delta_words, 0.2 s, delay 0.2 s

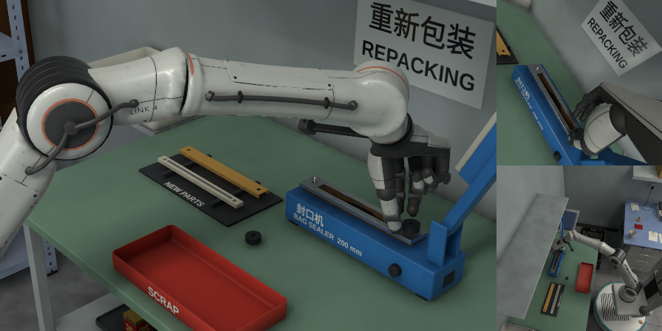R 249 689 1101, 15 99 -5, 44 -2 90, 34, tips 21 39 176, 33 93 178, 9 95 178, -14 57 94, -30 56 84. Base. Camera 791, 0 48 88, 100 0 0

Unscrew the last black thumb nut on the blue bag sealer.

R right 26 down 1 near 31 tipaway 0 close 1t498502499i500500500m500500500r500500500l500500500 B500500501
